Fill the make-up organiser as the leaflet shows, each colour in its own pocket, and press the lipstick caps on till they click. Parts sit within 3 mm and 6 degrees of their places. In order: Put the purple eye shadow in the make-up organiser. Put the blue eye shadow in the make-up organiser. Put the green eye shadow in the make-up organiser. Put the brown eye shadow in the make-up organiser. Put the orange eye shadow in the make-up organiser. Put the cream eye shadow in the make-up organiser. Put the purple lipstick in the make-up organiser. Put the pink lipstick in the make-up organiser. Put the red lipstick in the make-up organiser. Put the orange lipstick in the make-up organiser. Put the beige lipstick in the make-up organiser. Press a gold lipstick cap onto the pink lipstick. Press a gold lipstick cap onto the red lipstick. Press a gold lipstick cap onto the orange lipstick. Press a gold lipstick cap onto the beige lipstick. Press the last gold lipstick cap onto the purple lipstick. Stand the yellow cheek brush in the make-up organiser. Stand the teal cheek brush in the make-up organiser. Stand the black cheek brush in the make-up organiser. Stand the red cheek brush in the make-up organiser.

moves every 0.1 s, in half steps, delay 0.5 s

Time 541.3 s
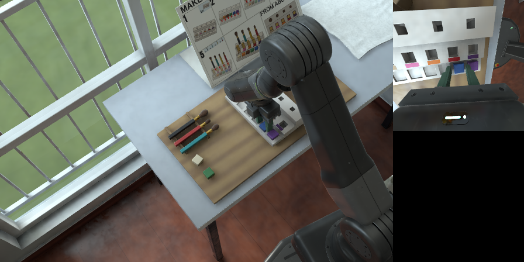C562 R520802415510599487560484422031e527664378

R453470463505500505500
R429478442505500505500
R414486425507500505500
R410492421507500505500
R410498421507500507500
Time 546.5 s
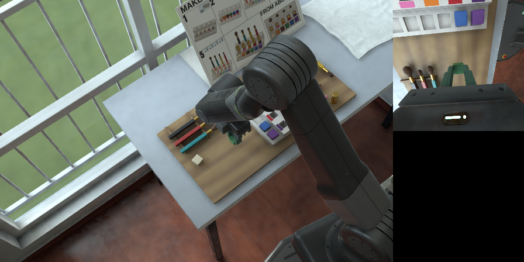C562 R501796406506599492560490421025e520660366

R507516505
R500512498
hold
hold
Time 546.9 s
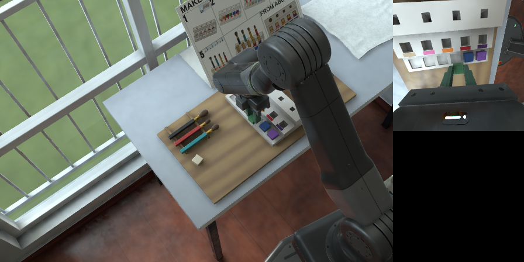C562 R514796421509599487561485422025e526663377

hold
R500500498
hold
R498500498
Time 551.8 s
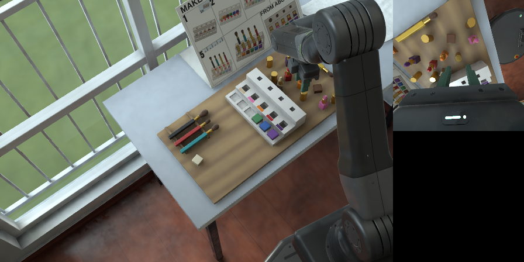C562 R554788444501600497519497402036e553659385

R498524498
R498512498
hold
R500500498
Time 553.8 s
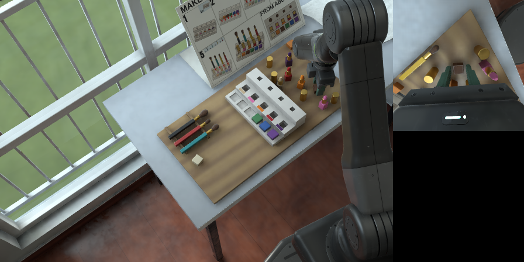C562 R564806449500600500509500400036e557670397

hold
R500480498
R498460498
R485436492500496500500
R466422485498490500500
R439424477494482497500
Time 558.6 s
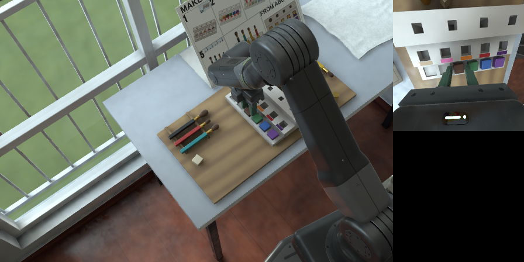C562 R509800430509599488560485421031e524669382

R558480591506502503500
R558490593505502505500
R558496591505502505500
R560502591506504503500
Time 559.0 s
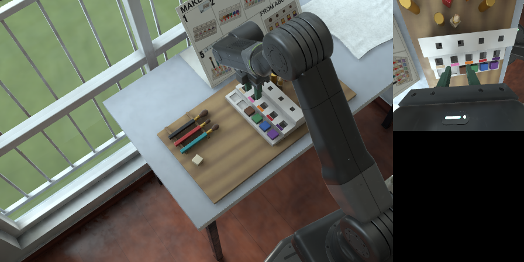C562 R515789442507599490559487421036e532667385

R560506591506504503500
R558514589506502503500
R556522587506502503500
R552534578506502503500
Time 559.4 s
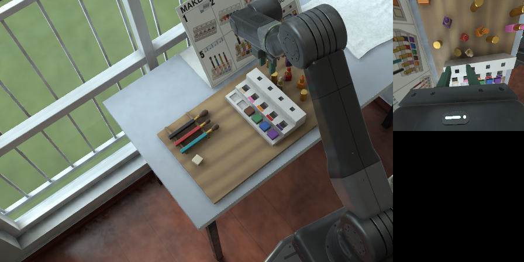C562 R527786462504600493558492419036e539673394

R545542567506502503500
R530544545
R515542522
R503532506502500500500
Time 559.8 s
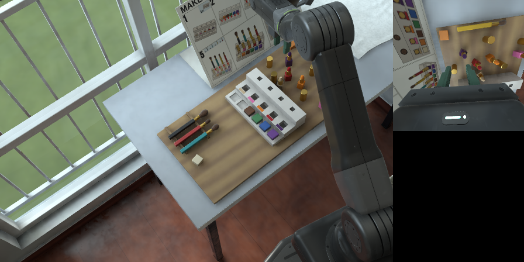C562 R540788482502600496557496418036e546685405

R500520500
R498510498
R498504498
hold
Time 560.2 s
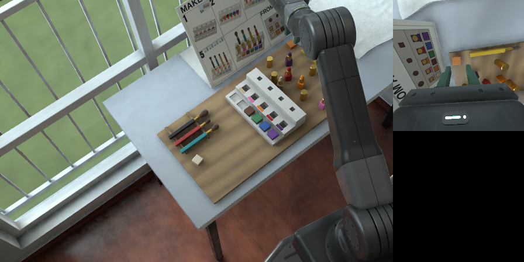C562 R548798494500600499556499417036e550697413

hold
R500498498
hold
R500500498
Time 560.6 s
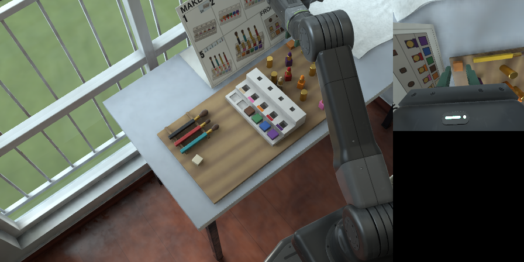C562 R549802495500600499556499417036e550699414

R498506498502500500500
R496514497
R496514497
R498508498
hold
R500500498500500500464
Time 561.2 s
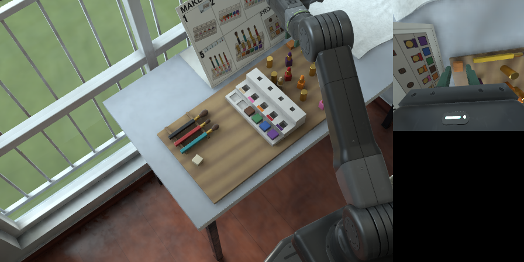C562 R549803495500600500556500417036e550699414

hold
hold
hold
hold
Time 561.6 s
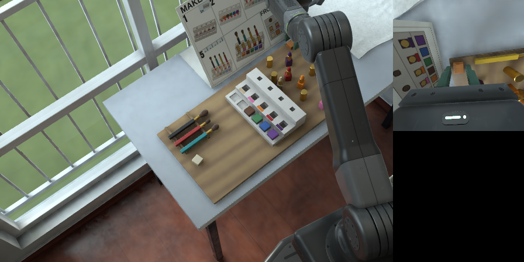C562 R548805495500600500556500417036e550700414

hold
hold
hold
hold
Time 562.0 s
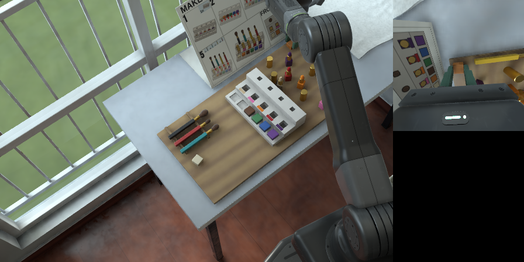C562 R548805495500600500556500417025e550700414

hold
R499496496
hold
R498498498
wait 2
R499478496
R493456491
R478436469
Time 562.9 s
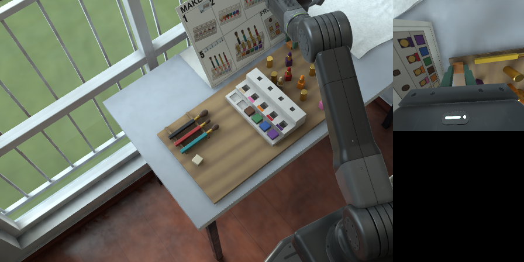C562 R548805495500600500556500417025e549700414

R461430446496500497500
R444436425495498495500
R434454412493496495500
R428470405495496495500
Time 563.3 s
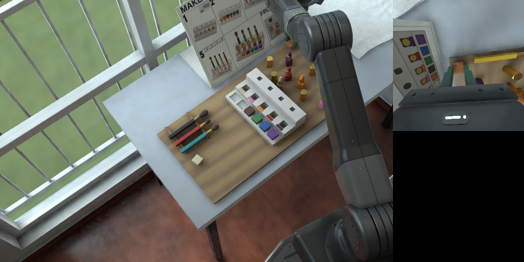C562 R547801494500600500556500417025e549697413

R429480403495498495500
R429488403492498497500
R427496403492498497500
R427504403493498495500
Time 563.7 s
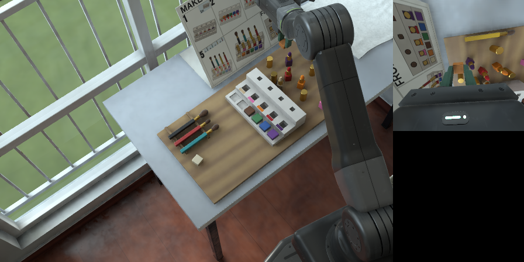C562 R536789480502600497557497418025e543682402

R429512403495496495500
R434524410494496497500
R442534421494498497500
R459542444
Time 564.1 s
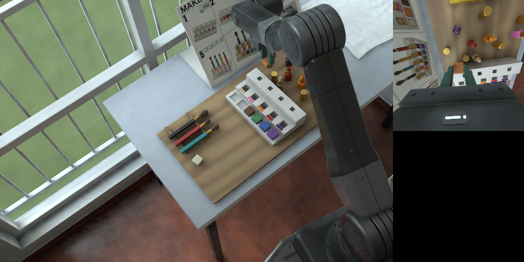C562 R521786459505600493558491419025e535672391

R476542466498500500500
R492532485
R499522494
R500512498
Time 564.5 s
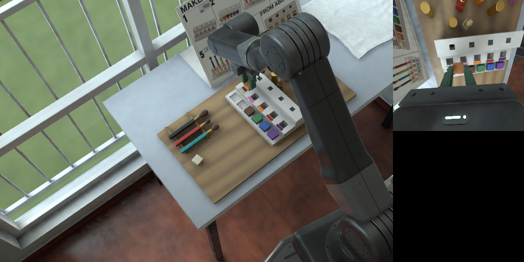C562 R507791440509599489560486421025e525670383

hold
R502500500
hold
hold
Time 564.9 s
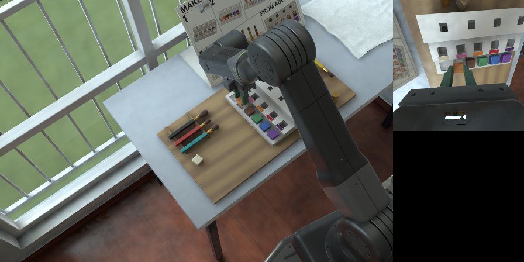C562 R503798436509599488560485421025e521673384

hold
hold
hold
hold
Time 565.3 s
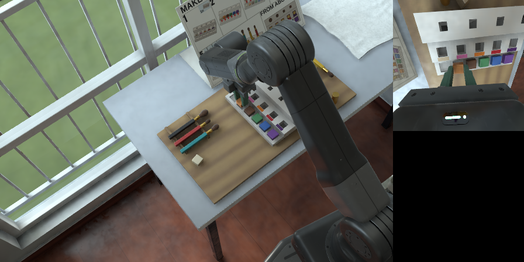C562 R503799436509599488560485421025e521673384

R502500500
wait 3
R500500498498498500500
R502502498
R502504498
R502506498
R500506498
R500506498
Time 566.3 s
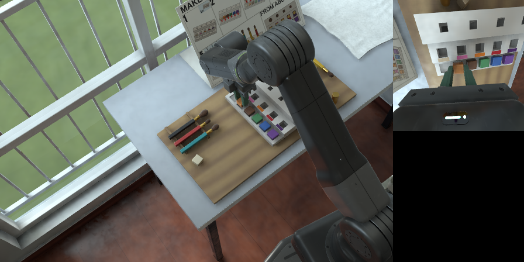C562 R503800436509599488560485422025e521674384

R500504500
hold
hold
R502498498500500500510
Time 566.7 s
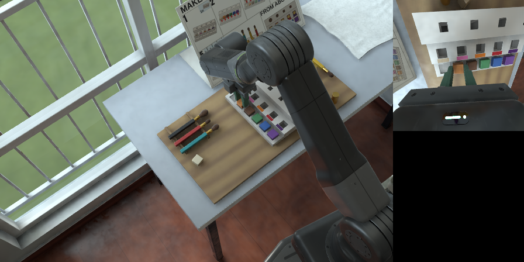C562 R503801436510599487560484422025e521674385

R502498498500500500506
hold
hold
hold
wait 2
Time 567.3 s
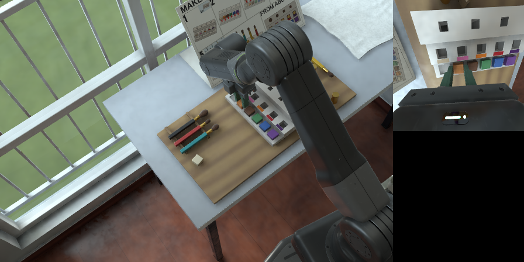C562 R504802436510599487560484422025e520675385

hold
R495486495
R488474488502498502505
R471474466504494503500
R456480439503490505500
R442486423505490505500
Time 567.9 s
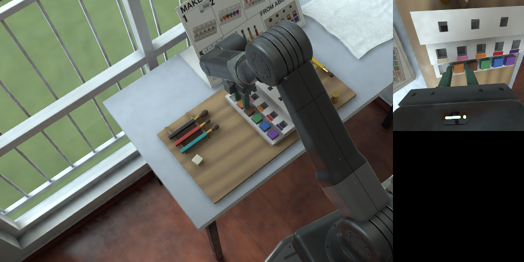C562 R504802436510599487560484422031e520675385

R439492417505490505500
R437496414505488505500
R437496414505488507500
R439500415505488507500
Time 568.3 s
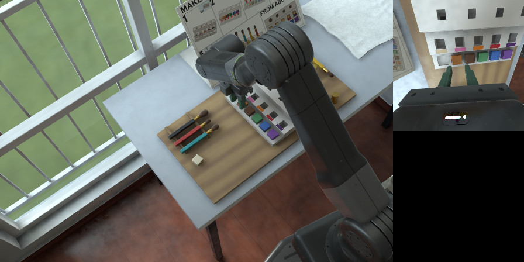C562 R497797429508599489564487424036e519670379

R439502415505488507500
R443504419505488507500
R449508428505490507500
R463512446503492505500
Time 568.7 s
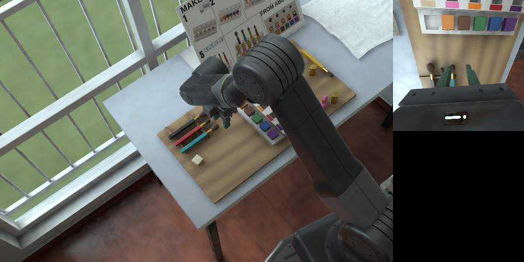C562 R484796412505600495570492429036e512665366

R475516462502494502500
R489518480
R497516492
R502510500
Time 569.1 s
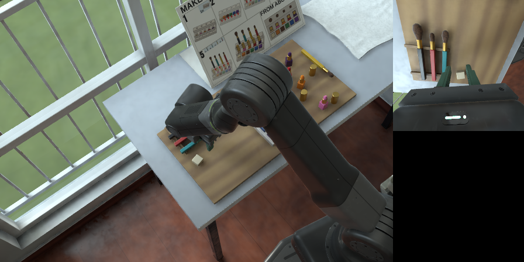C562 R471797395501600499576499435036e506663355

R502504500
hold
hold
hold
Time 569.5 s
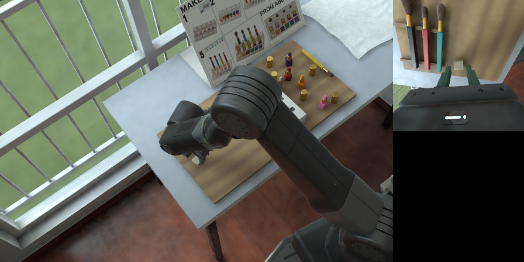C562 R467801390501600500578500437036e503665352

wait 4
R504508499
R504516499500500502500
R504516499
R502508500
R502502500
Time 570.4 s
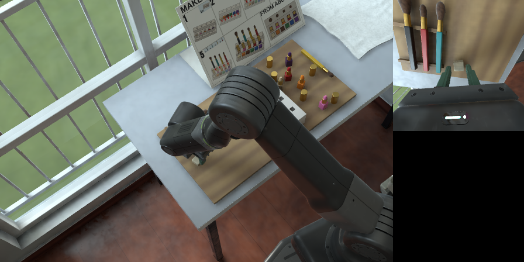C562 R467802390500600500578500437036e502666353

hold
R502498498500500500464
hold
hold
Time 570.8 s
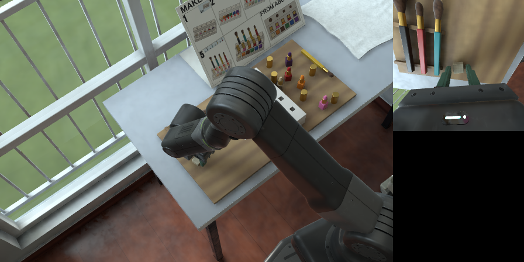C562 R468805390500600500578500437036e501668354

hold
hold
hold
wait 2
R502480500
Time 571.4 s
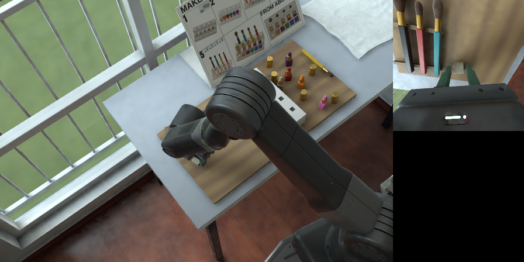C562 R468805390500600500578500437026e501668354

R505462505
R522454531498504498500
R540462562497508495500
R549472586495510495500
R555484595495512495500
R557490597495514493500
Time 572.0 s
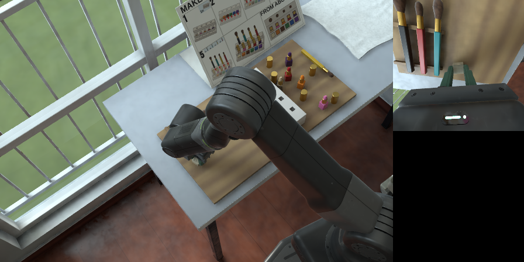C562 R468803390500600500578500437025e503665353

R557494597495512493500
R557496599495512493500
R557498597495512493500
R556500593497512494500
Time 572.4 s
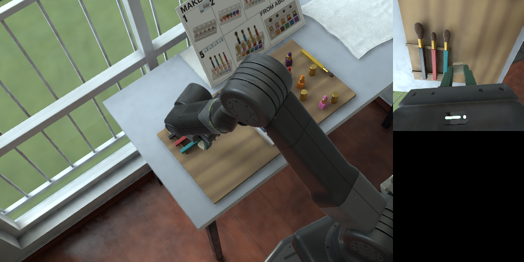C562 R476796404502600497574496433025e510664362

R551504584497512495500
R539508566497508495500
R528510546498506498500
R515514524
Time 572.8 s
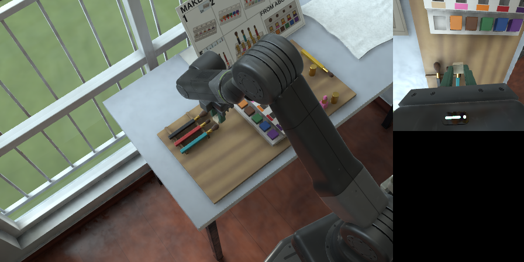C562 R488795425506599492567490426025e516670376

R505516507
R500512500
R500504498
R500500498
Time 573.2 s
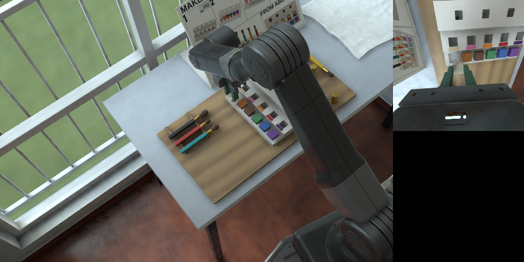C562 R497796441509599488561485422025e519676386

hold
hold
hold
hold
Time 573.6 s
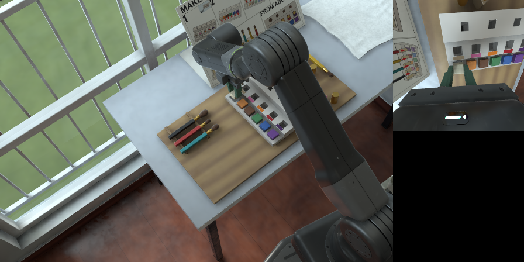C562 R498799444509599488560485422025e519678387

hold
R500500498
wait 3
R500500498500500498500
R498502498498500498500
R498504498
R500506498
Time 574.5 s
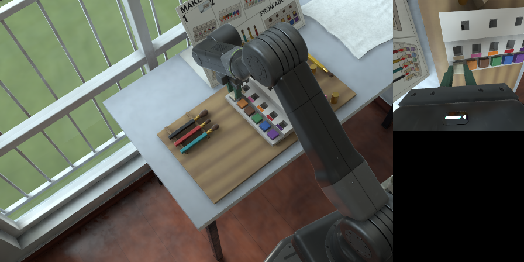C562 R498800443509599488560485422025e519678387

R502506498
R502506498
R502508498
hold
hold
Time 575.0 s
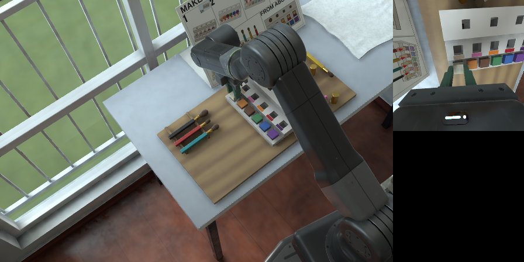C562 R498800443510599487560484422025e518680388

R500498498500500500510
R500498498500500500506
hold
hold
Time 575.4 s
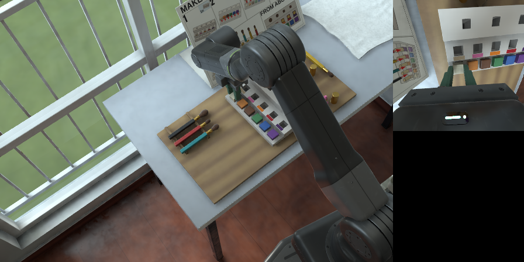C562 R498802443510599487560484422025e518680388

hold
R502498500
hold
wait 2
R502484502
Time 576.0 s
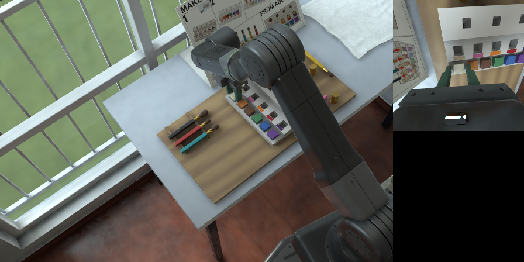C562 R498802443510599487560484422031e518680388

R507468507502504500500
R527456524504510503500
R551454539506518503500
R570458550506524503500
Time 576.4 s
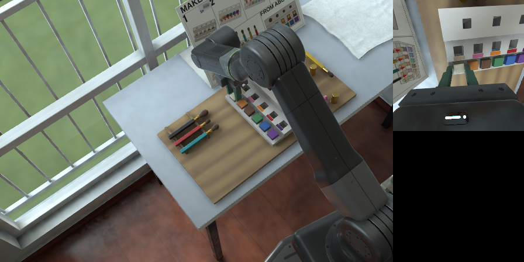C562 R498802443510599487560484422031e518680388

R581468554506528503500
R587476559508530503500
R587480559510528503500
R587484557510528503500
